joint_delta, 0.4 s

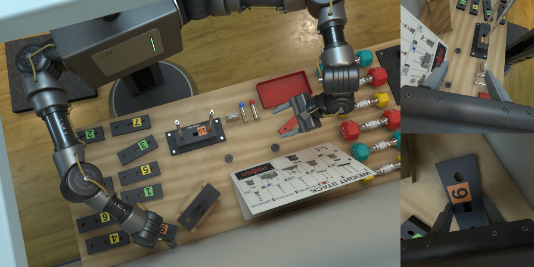R joints 92 6 -124 48 -65 23 -95, 665 -194 14, 0 0 -100, 78 -63 0, 56. L joints 126 52 -125 86 -63 58 -145, 527 342 286, -10 -63 -77, -99 15 0, 72. Torso joints 696. Base. Camera 620 11 1311, -16 8 -98, 42 91 0

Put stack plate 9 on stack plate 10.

R501504503506501497502516 B500500500
